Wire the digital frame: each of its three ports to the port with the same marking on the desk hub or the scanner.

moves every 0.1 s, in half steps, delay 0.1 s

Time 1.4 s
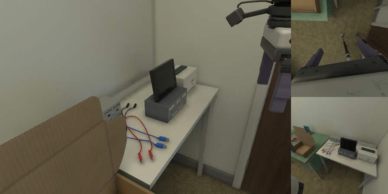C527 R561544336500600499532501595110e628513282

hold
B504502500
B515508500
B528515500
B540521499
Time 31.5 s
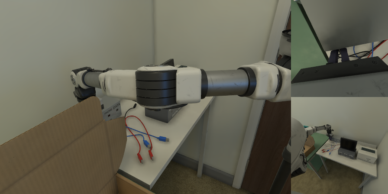C527 R443618411500600500556500583010e506543348

R486502509
R486502509503500503500
hold
hold
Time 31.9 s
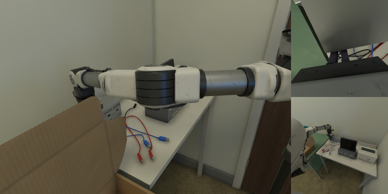C527 R442618412500600500556500583010e505543350

R494502505
R498500501
R500500500
R500500500
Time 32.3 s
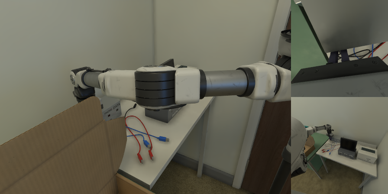C527 R442618412499600500556500583010e506543348

hold
hold
R500500500500500500513
hold
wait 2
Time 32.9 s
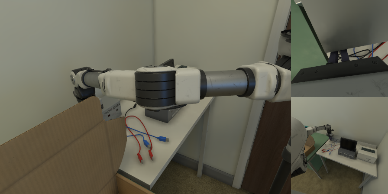C527 R442618412498600501556500583011e506543348

hold
hold
R500490500
R500472500e502480499
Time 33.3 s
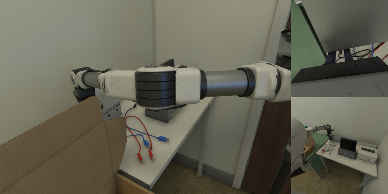C527 R442618412499600501556500583023e506543348

R502460499e503474495
R505460496e504474492
R507466497
R506472498
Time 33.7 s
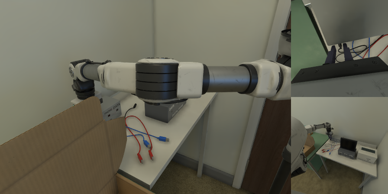C527 R443610411498600501556500583023e506538347

R506480498
R503486497
hold
R500498500
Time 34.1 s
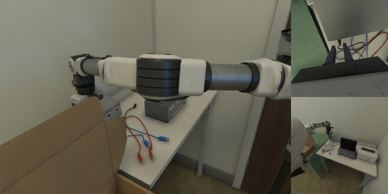C527 R444606411498600501556500583023e507536345

hold
hold
R526494497502536496500
R550488495504572492500e509492464
R560484495505584491500e511494460
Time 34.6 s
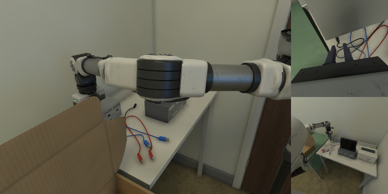C527 R448605410501600501570499571023e507536343

R560486495505586491500e511498463
R561490492505586491500e509500467
R560492488504586489500e509500472
R560494485500586490500e506500479
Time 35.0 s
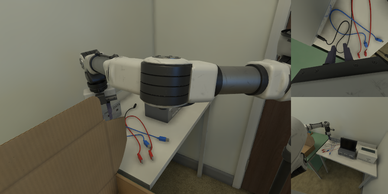C527 R461602409508600502599492515023e509534335

R557498482495586491500e506496485
R555502479494586492500e504496489
R554504474494586492500e506496485
R554504474492586493500e507494484
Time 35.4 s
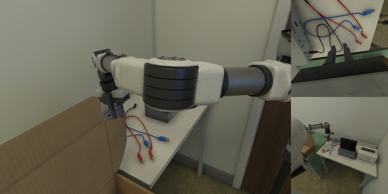C527 R473602404511599491587486452023e511534331

R554504474492584493500e507494484
R553504473491584492500e509490482
R551506474492586493500e511486481
R548508474494586492500e512488477
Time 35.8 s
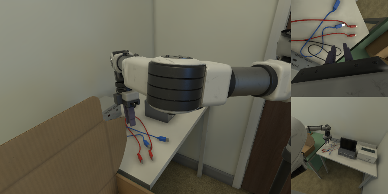C527 R485603398505598479540479411023e512532327

R543510473492584491500
R535514470491584495500
R528518467493586498500e519492464
R519522464493586501500e524488457
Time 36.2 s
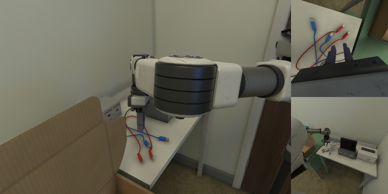C527 R494606392492596473477472407023e515531322

R513526462495584504500e530488455
R505530462495580504500
R502530465495574504500
R502524470495560504500
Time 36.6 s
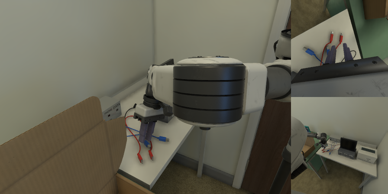C527 R496611384474594479428467439023e521528312

R501518476497548503500
R499514483498536501500
R498510488500526503500
R501508492498516501500
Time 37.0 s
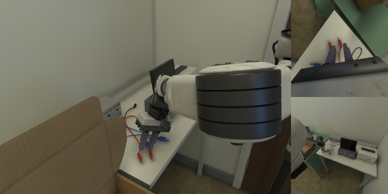C527 R496615379466593487413464467023e528528303

R501504494498510501500
R499502498
hold
hold
hold
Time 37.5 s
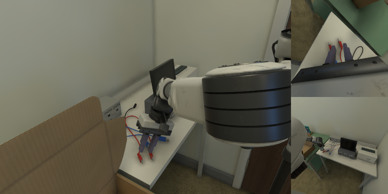C527 R496616378464593489411462473023e529528301

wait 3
R515510509496500498495
R527522517493500498500
R532526523493500498500
R529524520493498498500
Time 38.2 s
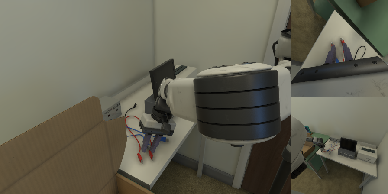C527 R499619380465593487411463474023e526529304

R520522512
R508518507
R503514503
R500514500499500498500
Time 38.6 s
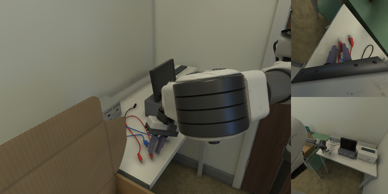C527 R503623383466593484411463474018e522533309

hold
hold
R500504500500500500500
hold
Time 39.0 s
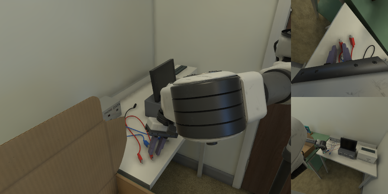C527 R503625383466592483411462474019e521534310

R497504500
R493502498
R492502496
R490504498
R487512497
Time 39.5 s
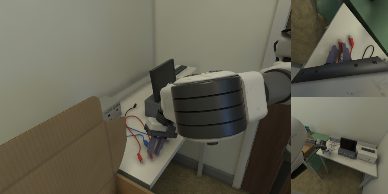C527 R502624383466592483411462474019e521533310

R486518496
R492514496
R496500498
R496500498500500500497
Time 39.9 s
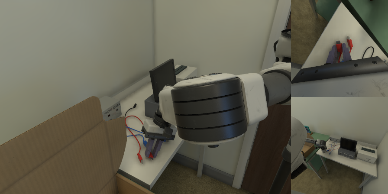C527 R500626382466593483411463474019e521534310

R497500500500500500509
hold
hold
R500500500500500500497
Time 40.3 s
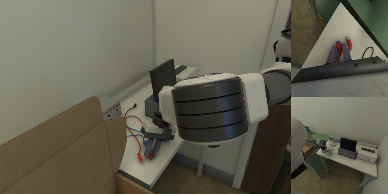C527 R499626382466593483411463474018e522534309

R500500500500500500496
R501500502501494494509
R503502500506486485500
R504502499508480478500
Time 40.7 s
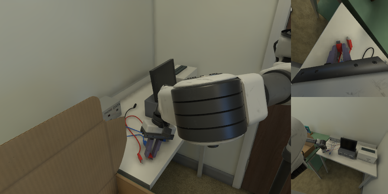C527 R500626382470594483411466471017e521534310

R506500501507476477509
R505500503505476475500
R505500503507478474500
R504500502508478475500
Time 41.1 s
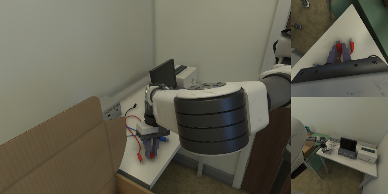C527 R501626382491598484412484454017e522537308

R504498502507476477500
R504502502505482481500e500510497
R503506500502490490500
R502512499
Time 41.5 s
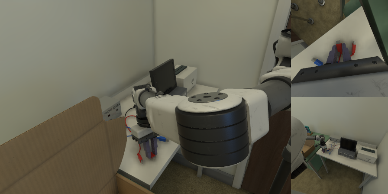C527 R501626382508599489419500442017e523541307

R500514500
R500510500
hold
hold
R500478500500500500490
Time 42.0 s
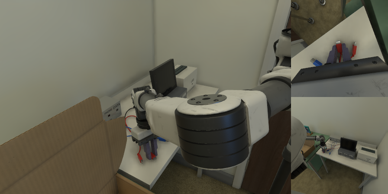C527 R502628382508599489419500441017e522542307

R500448503500498500500
R506438511500484500500
R513446523500464500500e499472506
R518460535499446498500e493476513
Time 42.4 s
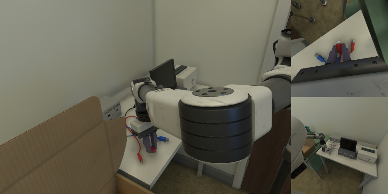C527 R502619383509599489422500437016e523538306

R522468544500434497500e489486519
R526472545502428499500e491490518
R529474546500428500500e493490511
R533480548500428500500e493490511
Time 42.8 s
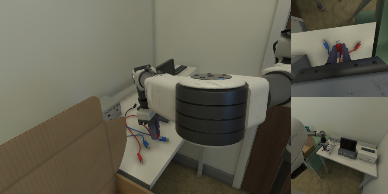C527 R507611392514599495459501409016e522534309

R535486549500426500500e491488518
R537492549500426500500e491490515
R542496548502426499500e493488516
R545502549503426500500e493484516
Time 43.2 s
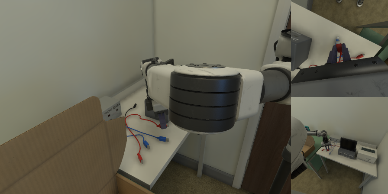C527 R515608402515599504513502401016e520531313

R547504549501426502500e487488526
R546504550501428502500e485484530
R545504549503428500500e485484535
R542504548502426499500e481484541
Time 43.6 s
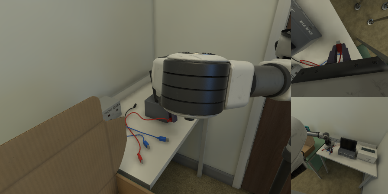C527 R525608413510599513563504423016e517528318

R537502549502426499500e480482555
R533502548501426502500
R529502546500426503500
R525500547500426503500
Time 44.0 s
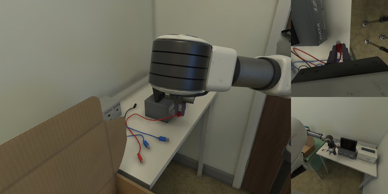C527 R534609424502598518594504467016e513524330

R521500548501426502500e482490579
R518498547501426502500e485492584
R516498546500426503500e487496585
R516498546503428503500e491498584
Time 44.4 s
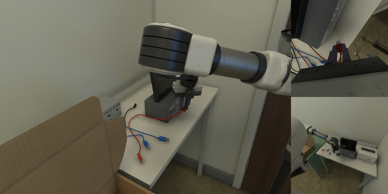C527 R539609434492598516597505522016e509522347

R514498543503432503500e497500582
R512498537501440502500e500500570
R511500530500452500500
R509500521500464500500
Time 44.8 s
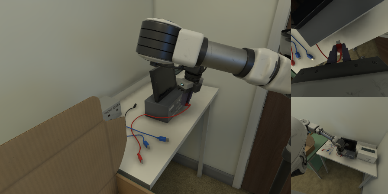C527 R543609443484598511575505566016e508522364

R506500513501474502500
R503498510501482502500
R502498506500490500500
R501500504500494500500
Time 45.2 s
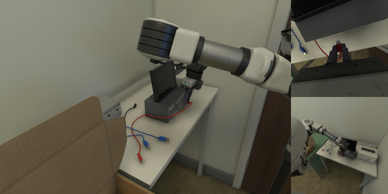C527 R545608447481598507559505581016e509522371

hold
hold
hold
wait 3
R514510520500498497500
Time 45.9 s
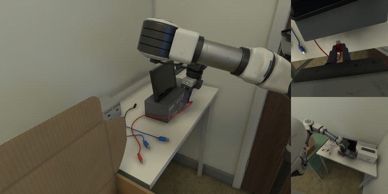C527 R545608448481598507557505582016e509523372

R527522543502498496500e503518552
R534528552502498496500e505520560
R534526552503498495500
R530524550503498495500
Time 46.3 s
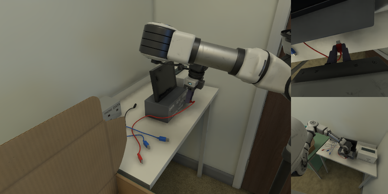C527 R551613456484598507555503583016e510526381

R525522547503498495500
R511516535
R496508521502498499500
R492502512
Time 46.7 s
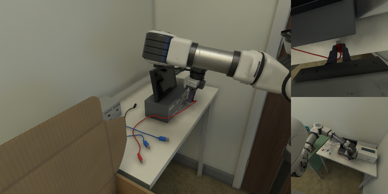C527 R554617465487599509554500584016e511532390

R491500508
Re501494502
R498500501
hold
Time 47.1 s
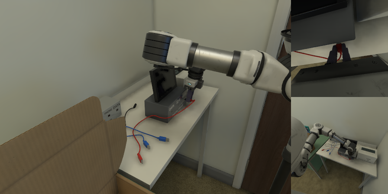C527 R553617466487599509554499584016e511532390

hold
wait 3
R497500503498498501500
R492500506497496503500
R474502519
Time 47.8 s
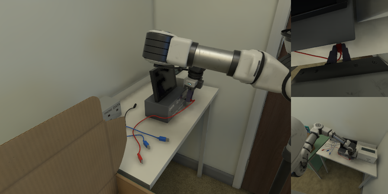C527 R553617467487599508554500584016e511532391

R459502528
R469502520
R487502506
R493502498
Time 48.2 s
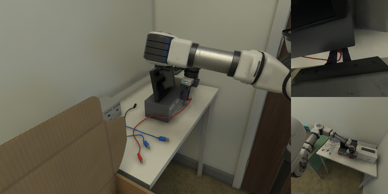C527 R549617470488599507553501585016e512533392

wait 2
R494500499
R497500500500500503510
R498500501500500503506
Re503490503
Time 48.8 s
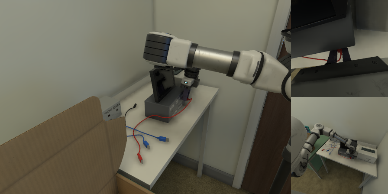C527 R549617470487599507553501585016e511533392

R497500500
hold
hold
hold
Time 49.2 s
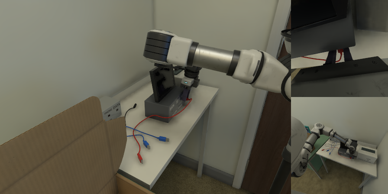C527 R549617470486599507553501585022e512532392

R506500498
R509500495
hold
R502500499
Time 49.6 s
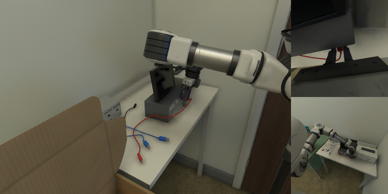C527 R550617469486599507553501585022e512532392

R502500499500500500478
hold
R500500500
hold
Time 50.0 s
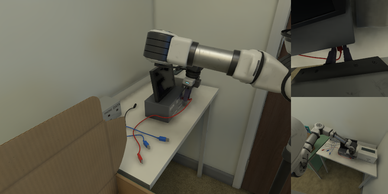C527 R550617469486599507553501585016e512532392

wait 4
R494500502501496502500
R491500505503494503500
R488500507504492505500
R485500507504492505500
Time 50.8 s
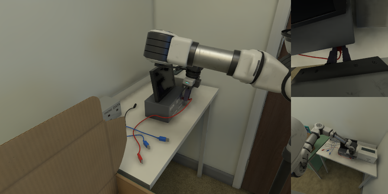C527 R550617469486599508551501586016e512532393

R485500507504494505500
hold
hold
hold
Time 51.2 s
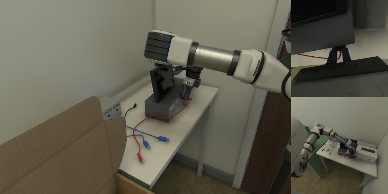C527 R550617470485599508549500587016e512532393

hold
R491500502
R497500500
R500500500
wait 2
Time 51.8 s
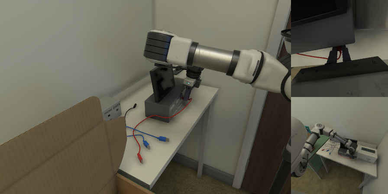C527 R550617470484598509548500588016e512532393

R499498498500498500513
hold
hold
hold
hold
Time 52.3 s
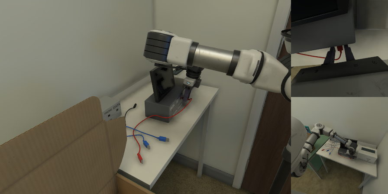C527 R550617470484598509548500588029e512532393

hold
R503492500
R506474498
R507462497e503472495
R511460494
